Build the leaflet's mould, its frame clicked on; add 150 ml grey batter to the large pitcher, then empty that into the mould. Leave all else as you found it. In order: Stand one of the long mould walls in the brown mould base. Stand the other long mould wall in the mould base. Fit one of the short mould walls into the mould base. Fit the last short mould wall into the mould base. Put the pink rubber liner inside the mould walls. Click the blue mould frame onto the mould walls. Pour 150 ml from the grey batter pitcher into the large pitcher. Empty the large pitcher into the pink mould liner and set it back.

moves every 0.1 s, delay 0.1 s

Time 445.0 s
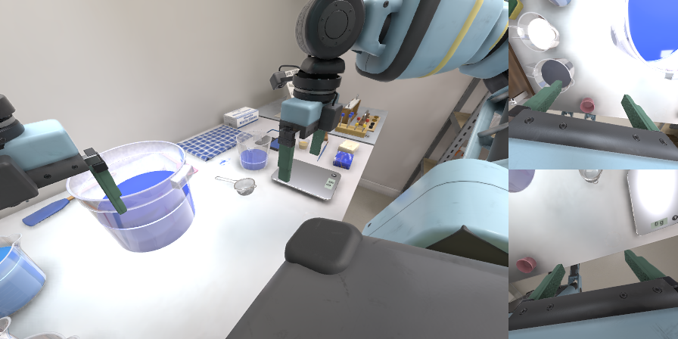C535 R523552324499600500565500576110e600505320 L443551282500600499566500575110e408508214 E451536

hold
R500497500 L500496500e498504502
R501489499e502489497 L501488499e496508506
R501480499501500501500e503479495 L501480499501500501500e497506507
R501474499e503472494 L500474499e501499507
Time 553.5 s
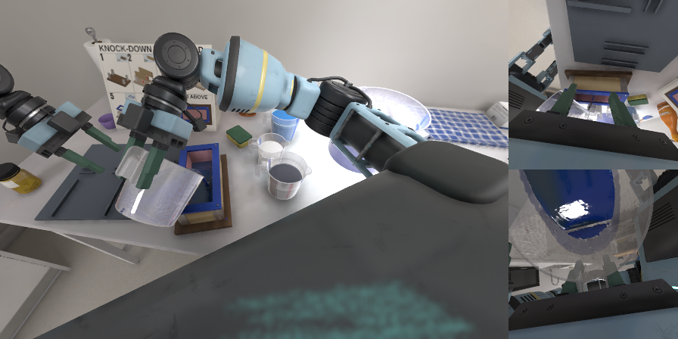C551 R448564293463557427589500455035e542556334 L413584323553585494512500599059e380543249 E474552

R501499502498500501500
R501499502498500501500
hold
R501499501
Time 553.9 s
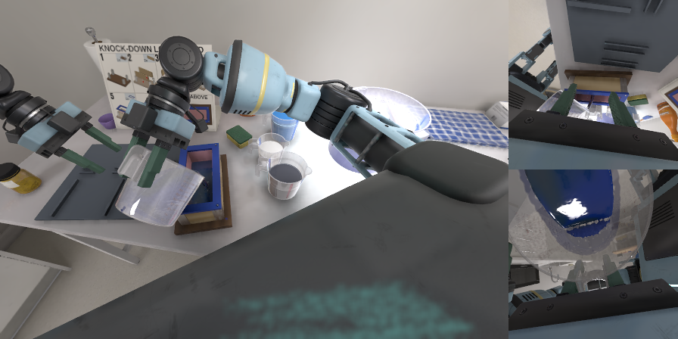C551 R448564294462555425589501455035e543557333 L413584323553585494512500599059e380543249 E474552

hold
hold
R500500500
hold
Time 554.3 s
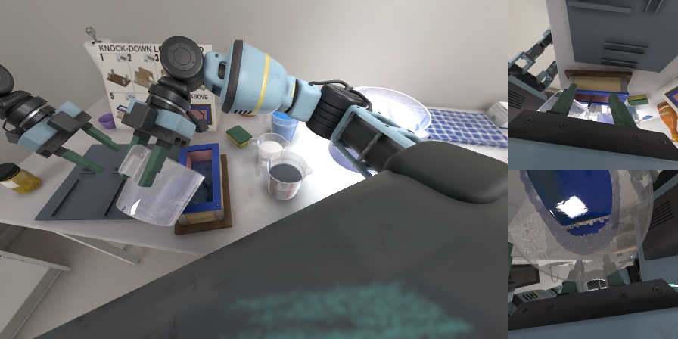C551 R448564294462555425589501455035e543557334 L413584323553585494512500599059e380543249 E474552

hold
hold
hold
R501500501499500501500
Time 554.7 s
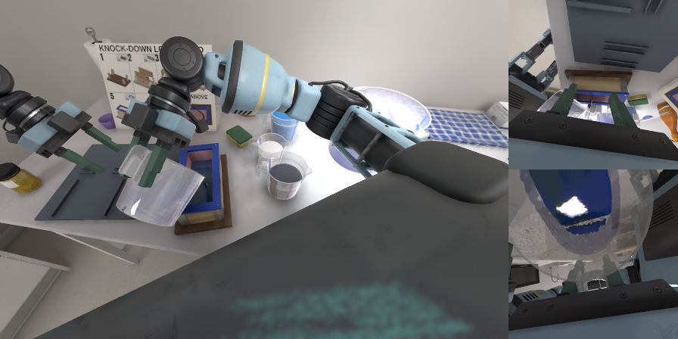C551 R448564294462555425589501455035e543557334 L413584323553585494512500599059e380543249 E474552

R502500502498500501500
R502500503497500501500
R501499503497500501500
R501499503498500501500
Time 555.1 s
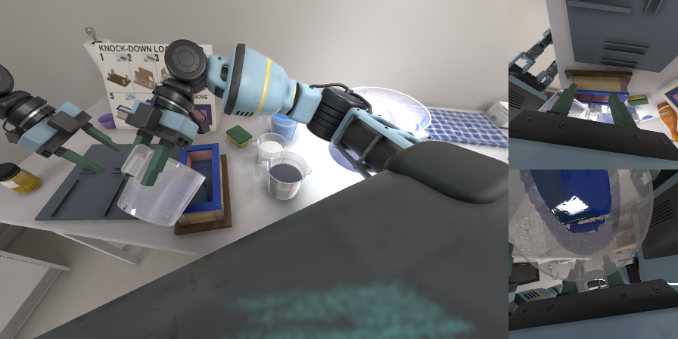C551 R449565295461551423589500455035e544559333 L413584323553585494512500599059e380543249 E474552

R502499502498500501500
R502499502497500501500
R502499503497500502500
R502500503498500502500
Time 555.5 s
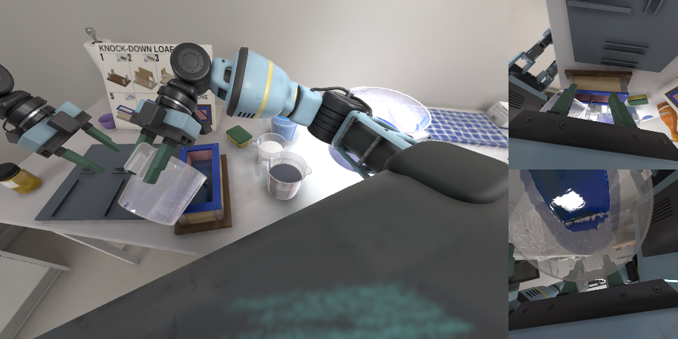C551 R449564296460547422589501455035e545561333 L413584323553585494512500599059e380543249 E474552

R502500503498500501500
R501498503497500501500
R501498503497500501500
R502499503497500502500
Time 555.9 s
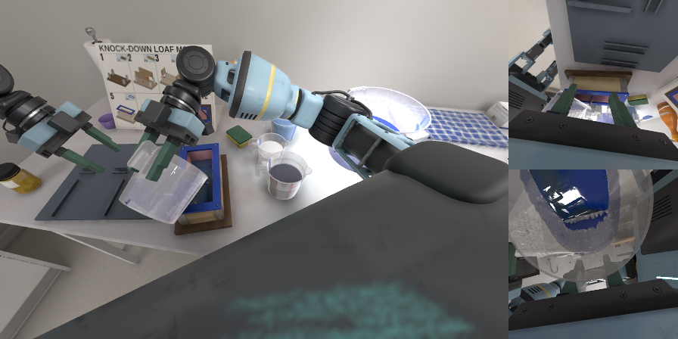C551 R450564297459544420589500455035e546562333 L413584323553585494512500599059e380543249 E474552

R503498504497500502500
R503498504497500502500
R502497504497500502500
R502497504496500501500
